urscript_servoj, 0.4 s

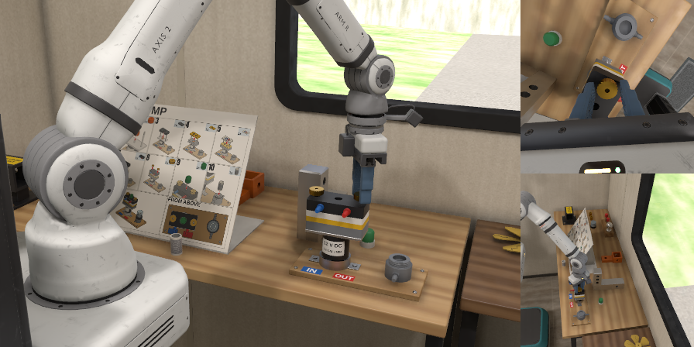R joints 31 31 104 -1 45 -154, 511 -271 169, 0 -1 -100, -83 -55 1, 34. Torso joints 597. Base. Camera -508 -542 566, 85 40 -33, 43 -90 1
servoj([0.5379, 0.5433, 1.8207, -0.0094, 0.7779, -2.6900])
rq_move(176)
set_torso([0.597])
set_base([0.000, 0.000, 0.0000])

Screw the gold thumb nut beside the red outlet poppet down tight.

servoj([0.5377, 0.5440, 1.8206, -0.0100, 0.7761, -2.8893])
rq_move(220)
